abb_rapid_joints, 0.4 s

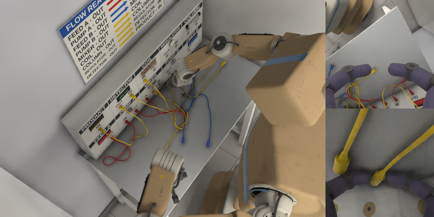R joints 68 17 -118 47 -43 -25 76, 540 -358 1, 41 -34 -85, 64 77 0, 21, tips 0 -19 129, 0 18 130. L joints 104 32 -102 125 -74 1 43, 334 181 231, 9 -11 -99, 77 64 0, 22, tips 0 20 130, 0 -19 131. Torso joints 660. Base. Camera 134 492 1390, 25 -44 -86, -93 -35 -9
T_ROB_R: MoveAbsJ [68.2,16.6,-118.2,46.6,-42.7,-25.2,75.9], vmax, fine, tool0;
T_ROB_R: g_MoveTo 21.2;
T_ROB_R: Set_thumb [0.0,-19.3,129.4];
T_ROB_R: Set_index [0.0,18.5,130.0];
T_ROB_L: MoveAbsJ [103.6,31.6,-102.1,125.2,-73.5,0.6,43.3], vmax, fine, tool0;
T_ROB_L: g_MoveTo 22.0;
T_ROB_L: Set_thumb [0.0,19.5,129.7];
T_ROB_L: Set_index [0.0,-19.0,130.8];
Set_torso [659.8];
Set_base [0.0,0.0,0.0];

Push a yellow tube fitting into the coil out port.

T_ROB_R: MoveAbsJ [68.1,16.9,-118.3,46.8,-42.4,-25.2,75.9], vmax, fine, tool0;
T_ROB_R: g_MoveTo 12.5;
T_ROB_R: Set_thumb [0.0,-14.3,130.4];
T_ROB_R: Set_index [0.0,14.5,131.0];
T_ROB_L: MoveAbsJ [103.6,31.6,-102.1,125.1,-73.5,0.6,43.2], vmax, fine, tool0;
T_ROB_L: g_MoveTo 22.1;
T_ROB_L: Set_thumb [0.0,20.2,129.9];
T_ROB_L: Set_index [0.0,-18.8,130.7];
Set_base [0.3,0.0,0.0];
